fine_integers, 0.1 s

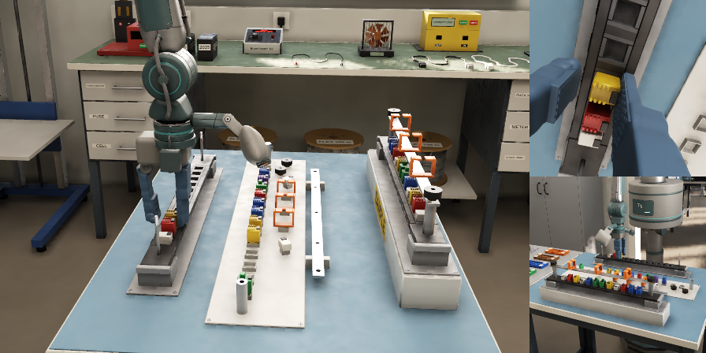R 512 67 51, 0 0 -100, 98 18 0, 33. Base. Camera 874 -800 504, -22 90 -38, 97 24 1
51196,6685,5150,20149,24052,20,3279,0,0,0

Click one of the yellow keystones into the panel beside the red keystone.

51452,6690,5721,19940,24229,15,3279,0,-15,-1
